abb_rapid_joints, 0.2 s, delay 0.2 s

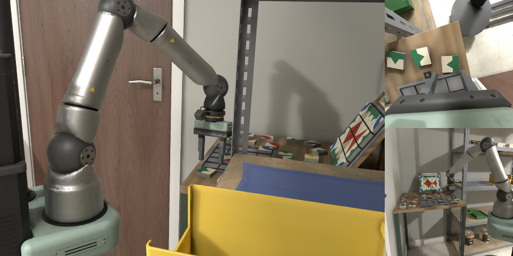R joints -27 21 -33 115 8 53 -38, 464 -29 43, -8 -7 -99, -47 88 -3, 56. Torso joints 405. Base. Camera -231 -885 443, 56 78 -27, 82 -58 3
MoveAbsJ [-26.7,20.6,-33.5,114.6,8.2,52.8,-38.5], vmax, fine, tool0;
g_MoveTo 56.0;
Set_torso [404.6];
Set_base [0.0,0.0,0.0];

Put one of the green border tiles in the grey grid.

MoveAbsJ [-24.7,15.4,-33.2,122.2,11.6,45.2,-41.3], vmax, fine, tool0;
Set_base [-0.2,0.1,0.0];
